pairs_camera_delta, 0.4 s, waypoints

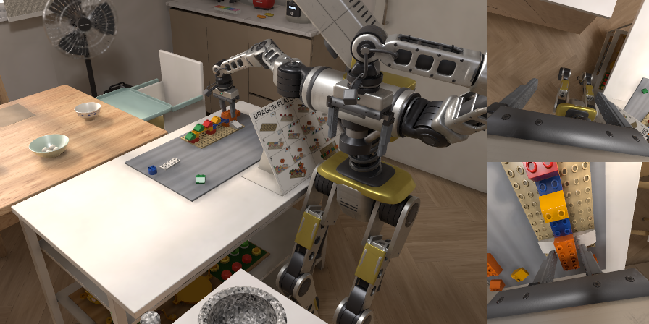R -63 -212 1997, 11 79 60, -73 -34 59, 44. L 241 -46 990, 1 85 52, -73 -35 59, 110. Base. Camera 924, -1 -85 -52

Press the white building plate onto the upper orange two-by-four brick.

R: position x=-5 y=-21 z=-20 rotation rx=+0.1 ry=-0.7 rz=-0.3 | L: position x=+0 y=+0 z=+0 | base forward=+0 left=+0 turn_left=+0.0
